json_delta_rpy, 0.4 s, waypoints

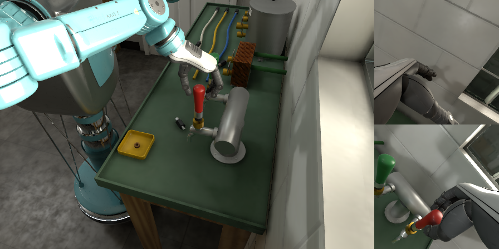R 457 -263 297, -1 0 -100, 99 -10 -1, 32, tips 15 23 124, 23 70 125, 7 70 125. L 486 -4 551, 36 -86 -35, -92 -38 -1, 96, tips 15 12 123, 21 -106 124, 4 -106 125. Base. Camera 453 -746 704, -4 68 -74, 100 4 -2

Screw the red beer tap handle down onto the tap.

{"right": {"position": {"x": 1.0, "y": -1.0, "z": 0.2}, "rotation": {"roll": 0.2, "pitch": -0.3, "yaw": 42.8}, "grip": 0.33, "thumb": {"thumb_x": -0.7, "thumb_y": 0.0, "thumb_z": 0.0}, "index": {"index_x": 0.0, "index_y": 0.1, "index_z": 0.0}, "middle": {"middle_x": 0.3, "middle_y": 0.3, "middle_z": 0.0}}, "left": {"position": {"x": -0.5, "y": 0.7, "z": 0.9}, "rotation": {"roll": 0.0, "pitch": 0.0, "yaw": 0.1}}, "base": {"forward": -0.7, "left": -0.3, "turn_left": 0.0}}
